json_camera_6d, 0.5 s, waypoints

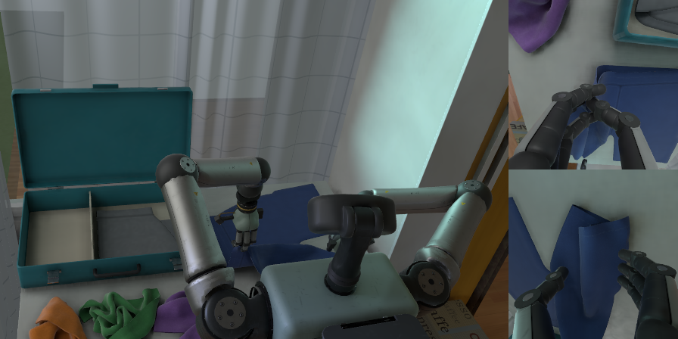R 264 300 1768, -18 61 77, 24 79 -57, 76, tips 0 -48 145, 23 45 147, 0 46 147, -23 46 147. L -39 228 1670, -11 80 59, -28 -60 75, 0, tips 0 -2 140, 23 8 140, 0 -16 149, -23 8 141. Base. Camera 1320, 13 -80 -59
{"right": {"position": [0.264, 0.300, 1.768], "rotation": [0.954, -0.080, 0.290, 0.239, 0.787, -0.568], "gripper": 0.076, "thumb": [0.000, -0.048, 0.145], "index": [0.023, 0.045, 0.147], "middle": [0.000, 0.046, 0.147], "ring": [-0.023, 0.046, 0.147]}, "left": {"position": [-0.039, 0.228, 1.670], "rotation": [-0.952, 0.082, -0.294, -0.283, -0.599, 0.749], "gripper": 0.000, "thumb": [0.000, -0.002, 0.140], "index": [0.023, 0.008, 0.140], "middle": [0.000, -0.016, 0.149], "ring": [-0.023, 0.008, 0.141]}, "base": [0.000, 0.000, 0.000]}

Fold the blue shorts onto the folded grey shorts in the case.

{"right": {"position": [0.256, 0.309, 1.778], "rotation": [0.954, -0.081, 0.288, 0.205, 0.879, -0.431], "gripper": 0.076, "thumb": [0.000, -0.047, 0.145], "index": [0.023, 0.046, 0.147], "middle": [0.000, 0.046, 0.147], "ring": [-0.023, 0.046, 0.146]}, "left": {"position": [-0.040, 0.228, 1.670], "rotation": [-0.952, 0.082, -0.294, -0.283, -0.599, 0.749], "gripper": 0.000, "thumb": [0.000, -0.017, 0.130], "index": [0.023, 0.008, 0.140], "middle": [0.000, 0.009, 0.139], "ring": [-0.023, 0.009, 0.141]}, "base": [0.000, 0.000, -0.001]}
